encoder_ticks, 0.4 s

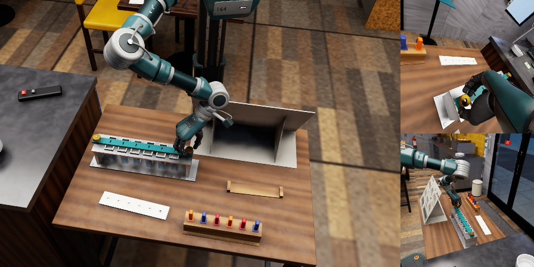R joints 77 37 -119 111 -132 95 -23, 435 -185 130, 1 0 -100, 33 -94 1, 31, tips 15 24 124, 24 70 125, 6 69 125, -10 40 66, -22 39 59. Torso joints 881. Base. Camera 1197 -329 1099, -64 15 -75, 19 98 4
2929,2475,689,3311,551,3126,1792,31,15,24,124,24,70,125,6,69,125,-10,40,66,-22,39,59,881,0,0,2048

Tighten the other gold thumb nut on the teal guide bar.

2917,2467,712,3288,590,3143,1827,22,15,27,124,24,66,125,6,64,125,-10,40,66,-21,39,59,881,0,0,2048
